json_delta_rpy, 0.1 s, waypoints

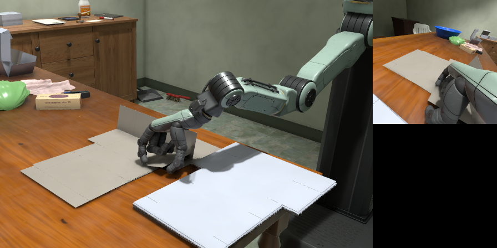R 914 -162 792, 40 5 -91, 15 -99 1, 41, tips 20 15 141, 19 97 143, 8 52 89, -13 48 80. Camera 1558 488 1281, -70 -61 -38, -67 74 4

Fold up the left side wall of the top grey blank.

{"arm": {"position": {"x": -4.6, "y": -8.9, "z": -4.5}, "rotation": {"roll": -1.7, "pitch": -0.5, "yaw": -5.7}, "grip": 0.36, "thumb": {"thumb_x": -0.1, "thumb_y": 0.0, "thumb_z": 0.0}, "index": {"index_x": 0.0, "index_y": 0.1, "index_z": 0.0}, "middle": {"middle_x": 0.0, "middle_y": 0.0, "middle_z": 0.1}, "ring": {"ring_x": 0.0, "ring_y": 0.0, "ring_z": 0.7}}}
